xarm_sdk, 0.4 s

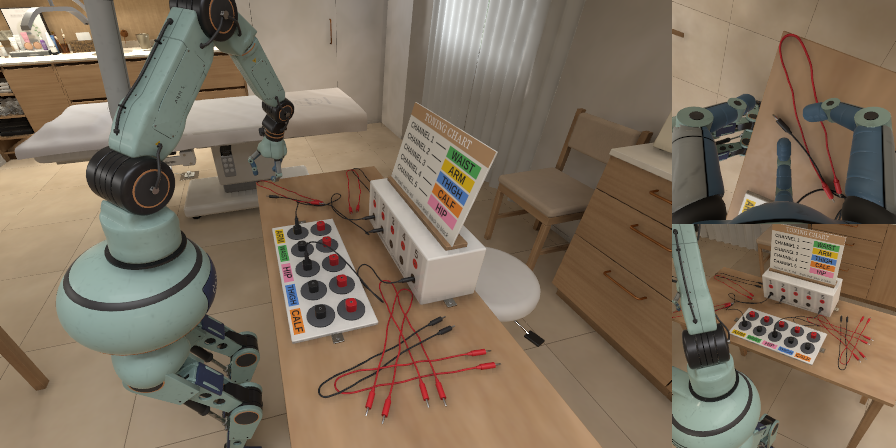R 253 403 75, -22 21 -95, 96 -16 -25, 54, tips 0 -44 146, 27 16 134, -26 15 134. Base. Camera 232 -704 612, 18 80 -57, 97 -24 -2
arm.set_servo_cartesian([252.6, 402.6, 75.3, -165.3, -9.3, 78.2])
arm.set_gripper_position(326)
arm.move_thumb(0.0, -44.2, 145.6)
arm.move_index(26.8, 15.7, 134.0)
arm.move_middle(-26.4, 15.2, 134.0)
base.move(0.0, 0.0, 0.0)

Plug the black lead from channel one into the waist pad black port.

arm.set_servo_cartesian([264.9, 394.1, 73.8, -170.4, -15.8, 105.8])
arm.set_gripper_position(173)
arm.move_thumb(0.0, -26.5, 132.5)
arm.move_index(17.2, 9.9, 133.0)
arm.move_middle(-16.5, 9.4, 133.0)
base.move(0.1, 0.0, 0.0)
